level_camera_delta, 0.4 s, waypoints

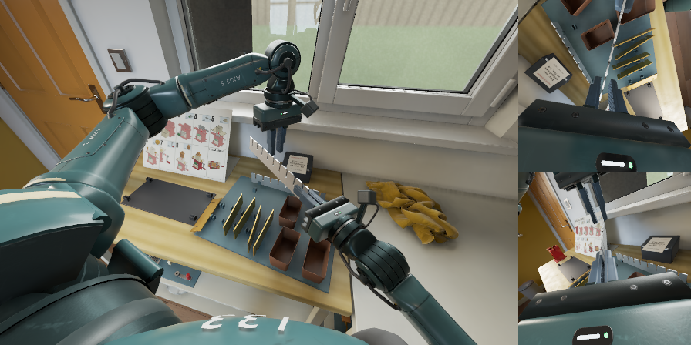R 100 320 328, -50 1 87, 86 10 49, 2. L 44 268 434, 0 100 0, -87 0 -49, 16. Base. Head 31 39. Camera 1326, 0 63 78, 100 0 0

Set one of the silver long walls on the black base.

R500500499505500492498 L500500500499500500500 E499500
